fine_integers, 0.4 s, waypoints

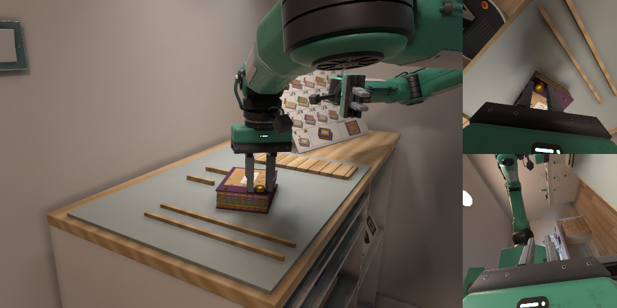R 375 60 205, -58 81 0, 0 0 -100, 22. L 466 364 65, 0 0 -100, 69 72 1, 27. Base. Camera 94 936 335, 59 -76 -29, -79 -61 0
37483,5961,20473,-15148,-4890,4861,2172,46562,36353,6529,11688,29138,89,2725,0,0,0

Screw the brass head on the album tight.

37507,5967,20453,-15136,-4896,4843,2172,46586,36341,6529,-2036,31360,98,2725,4,-21,-4
